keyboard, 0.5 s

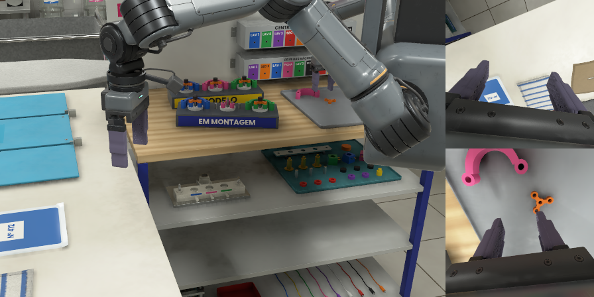R 390 700 2079, 0 100 0, 96 0 27, 52. L -166 464 995, 0 100 0, -23 0 -97, 94. Base. Camera 770, 1 42 91, 100 -2 0

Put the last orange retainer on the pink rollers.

R> d37 f10 w18 q1
